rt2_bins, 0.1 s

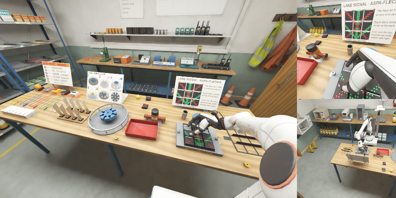R 509 -9 87, -14 59 -80, 98 -1 -18, 43, tips 22 22 177, 21 110 178, 9 62 105, -14 57 94, -30 55 85. Base. Camera 26 175 656, 79 18 -59, 23 -97 0

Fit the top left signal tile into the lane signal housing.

0 136 133 136 127 126 128 168 128 128 128 128 128 128 128 128 128 128 128 128 128 128 128 128 128 128
